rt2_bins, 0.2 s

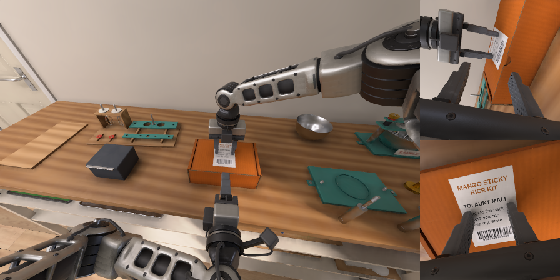R 498 -53 95, 0 0 -100, -8 -100 0, 47. L 340 -39 125, 98 -9 -18, -17 1 -98, 54. Base. Head 0 42. Camera 124 0 484, 74 0 -67, 0 -100 0

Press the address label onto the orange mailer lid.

0 146 126 130 128 128 128 147 128 128 128 128 128 128 129 128 128 128 128 128
